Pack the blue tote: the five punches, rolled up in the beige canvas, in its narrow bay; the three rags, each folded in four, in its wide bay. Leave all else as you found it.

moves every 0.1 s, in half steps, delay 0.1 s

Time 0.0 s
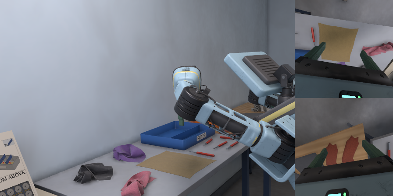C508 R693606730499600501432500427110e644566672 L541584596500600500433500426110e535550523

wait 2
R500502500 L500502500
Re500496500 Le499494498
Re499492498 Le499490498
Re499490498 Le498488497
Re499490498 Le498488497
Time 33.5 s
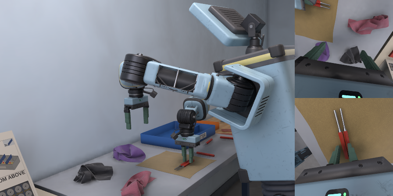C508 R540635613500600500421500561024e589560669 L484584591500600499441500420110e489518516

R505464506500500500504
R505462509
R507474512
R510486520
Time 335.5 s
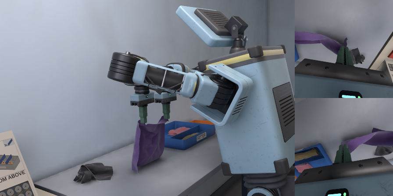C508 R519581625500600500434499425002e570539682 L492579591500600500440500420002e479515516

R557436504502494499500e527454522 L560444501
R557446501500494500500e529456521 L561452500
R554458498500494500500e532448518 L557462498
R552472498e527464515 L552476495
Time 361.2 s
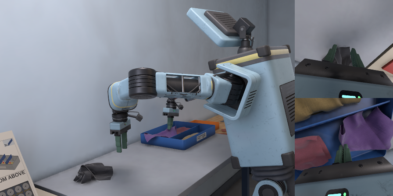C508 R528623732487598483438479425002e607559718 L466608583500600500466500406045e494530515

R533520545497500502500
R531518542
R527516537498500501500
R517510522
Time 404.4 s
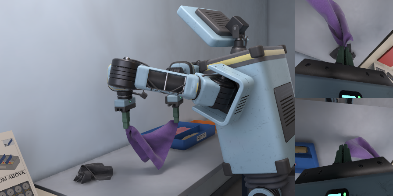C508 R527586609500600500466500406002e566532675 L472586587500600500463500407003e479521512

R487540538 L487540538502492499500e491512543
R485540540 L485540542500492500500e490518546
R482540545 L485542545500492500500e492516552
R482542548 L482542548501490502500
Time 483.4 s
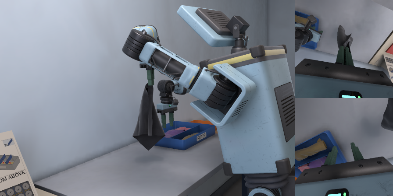C508 R521603665501600500425500434043e590544698 L500542621500600500448500414003e491497546

hold
hold
hold
hold
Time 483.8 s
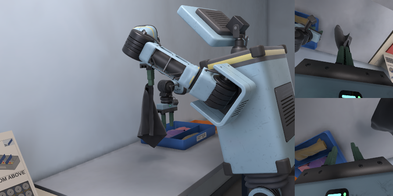C508 R521603665501600500425500434043e590544698 L500542621500600500448500414003e491497546

hold
hold
hold
hold
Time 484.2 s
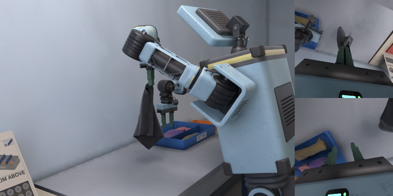C508 R521603666501600500425500434043e590544698 L500542621500600500448500414003e491497546

hold
hold
hold
hold
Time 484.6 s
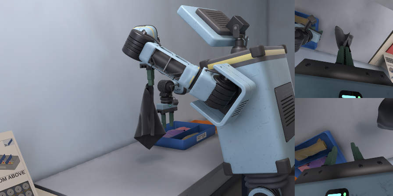C508 R521603666501600500425500434043e590544698 L500542621500600500448500414003e491497546

hold
hold
hold
hold
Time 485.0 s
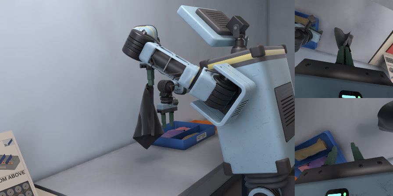C508 R521603666501600500425500434043e590544698 L500542621500600500448500414003e491497546

hold
hold
hold
hold
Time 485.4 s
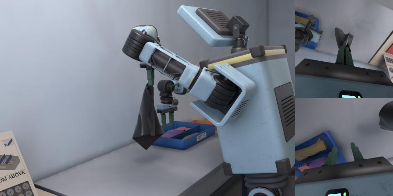C508 R521603665501600500425500434043e590544698 L500542621500600500448500414003e491497546

hold
hold
hold
hold
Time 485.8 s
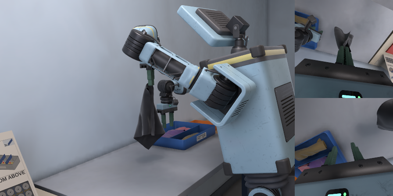C508 R521603665501600500425500434043e590544698 L500542621500600500448500414003e491497546

hold
hold
hold
hold
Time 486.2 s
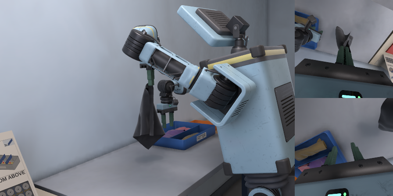C508 R521603665501600500425500434043e590544698 L500542621500600500448500414003e491497546

hold
hold
hold
hold
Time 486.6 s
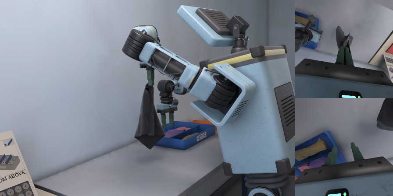C508 R521603665501600500425500434043e590544698 L500542621500600500448500414003e491497546

hold
hold
hold
hold
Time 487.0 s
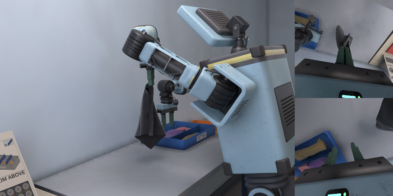C508 R521603665501600500425500434043e590544698 L500542621500600500448500414003e491497546

hold
hold
hold
hold
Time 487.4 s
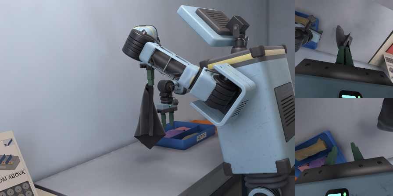C508 R521603665501600500425500434043e590544698 L500542621500600500448500414003e491497546

hold
hold
hold
hold
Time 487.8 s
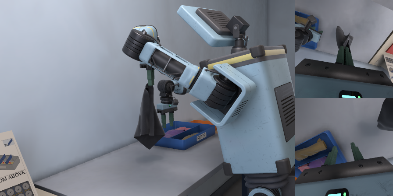C508 R521603665501600500425500434043e590544698 L500542621500600500448500414003e491497546

hold
hold
hold
hold
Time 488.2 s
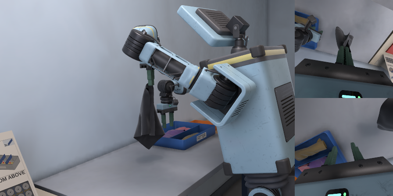C508 R521603665501600500425500434043e590544698 L500542621500600500448500414003e491497546

hold
hold
hold
hold
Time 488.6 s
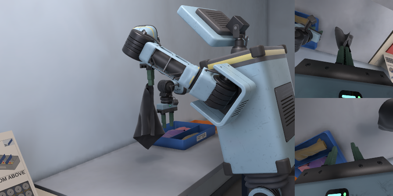C508 R521603665501600500425500434043e590544698 L500542621500600500448500414003e491497546

hold
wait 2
R529494482506494508500 L497498505500494500500
R556490464512486516497 L493498511500488500500
R562486459515482519500 L493498513500486500500
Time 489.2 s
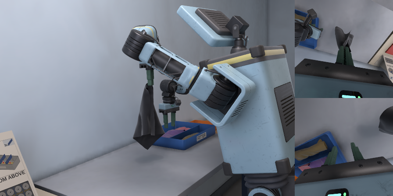C508 R525603663497600503428500431043e592544699 L500542622500600500451500413003e491497546

R555486459514482517500e523482513 L494500515500488500500
R541488465515484516500 L492502516500488500500
R529492469514484514500 L491502517500486500500
R519490472511482517500 L492498519500484500500e511492517
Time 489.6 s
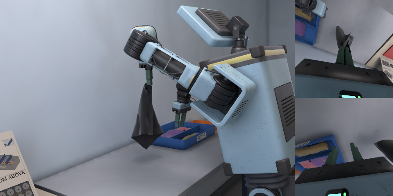C508 R536600654482597514437499422040e598541703 L498542626500600500460500409003e492497550

R511492471510482520500 L493500523500484500500
R500492467510484520500 L495500529500482500500
R490492462510484520500 L495500532500482500500
R482494458510482520500 L495500532500482500500
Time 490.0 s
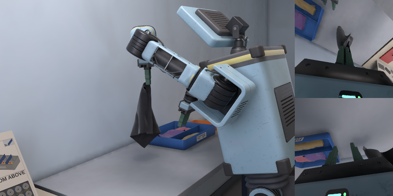C508 R537598648466592518448498415040e597540703 L497542631500600500472500404003e494497554

R478494453510482520500 L496500534500482500500
R476492453509484521500 L498500530500482500500
R473492455509484521500 L498502527501482502500
R472494461510482520500 L498500520501482502500
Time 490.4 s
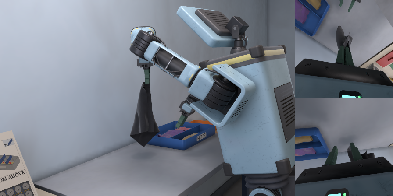C508 R532597638450584520460498408040e589540698 L496542638500600500485500401003e497497562

R472496464509482518500 L498500514500482500500
R468496472506488513500 L499500506500488500500
R467498480505492509500
R460500488502494506500
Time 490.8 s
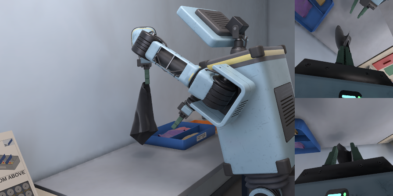C508 R525596631439577519470500405040e582541693 L496542640500600500496500400003e499498565

R454500493501494507500
R448498498501494507500
R450498501502494506500
R468498502
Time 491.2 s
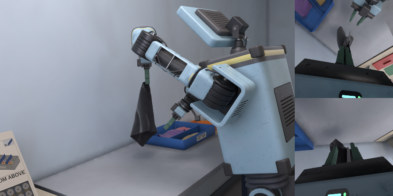C508 R515595630434573517474500403040e579542691 L496542640500600500496500400003e499497565

hold
hold
hold
hold
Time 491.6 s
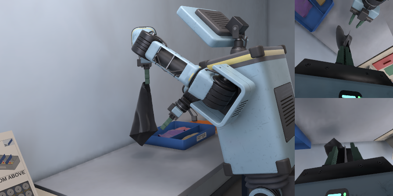C508 R512595630433573517476500403040e578541690 L496542640500600500496500400003e499497564

hold
hold
hold
hold
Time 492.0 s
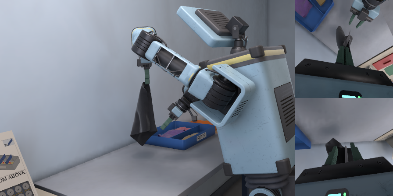C508 R512595630433573517476500403040e579542690 L496542640500600500496500400003e499497564

hold
hold
hold
hold
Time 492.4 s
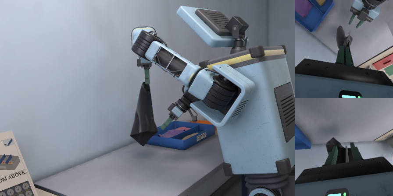C508 R512595630433573517476500403040e579542690 L496542640500600500496500400003e499497564

hold
hold
hold
hold
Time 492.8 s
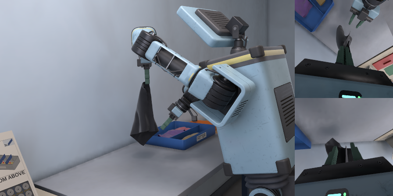C508 R512595630433573517476500403040e579542690 L496542640500600500496500400003e499497564

hold
hold
hold
R478502505500500500497
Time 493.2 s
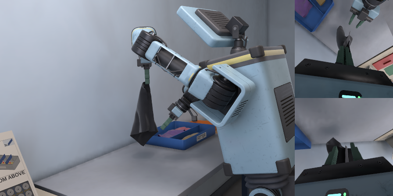C508 R512595630433573517476500403040e579542690 L496542640500600500496500400003e499497564

R458504508500498500500
R452504507
R455502507499498498495
R462502507
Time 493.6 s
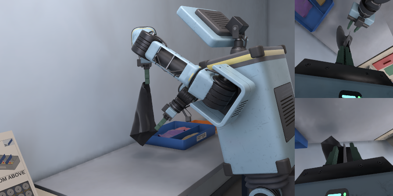C508 R504596631433573516476500403032e577542689 L496542640500600500496500400003e499497564

R469502506
R478502505500498500500
R487500503
R493500501
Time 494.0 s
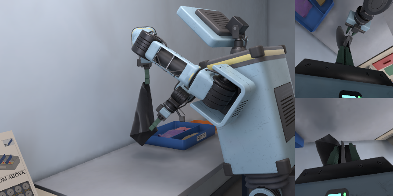C508 R498596633434573515477500403032e576542688 L496542640500600500496500400003e499497564

R498500501500500500497
hold
R500500500500500500492
hold
